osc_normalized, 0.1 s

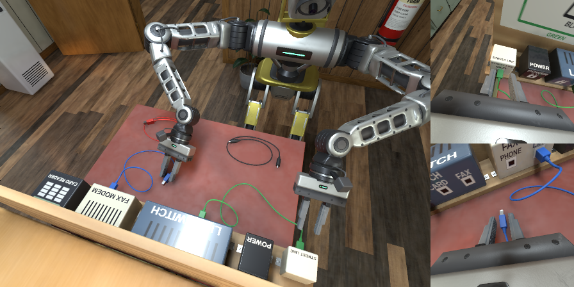R 592 -299 23, 75 -13 -65, -18 -98 0, 27. L 653 131 121, 76 0 -65, 0 -100 0, 29. Base. Camera 867 -15 702, -53 -21 -82, -32 95 -4

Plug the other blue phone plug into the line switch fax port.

[0.000, 0.000, -0.004, 0.000, 0.000, 0.000, 1.00, -0.019, 0.000, 0.029, 0.000, 0.000, 0.000, 0.48, 0.000, 0.000, 0.000]
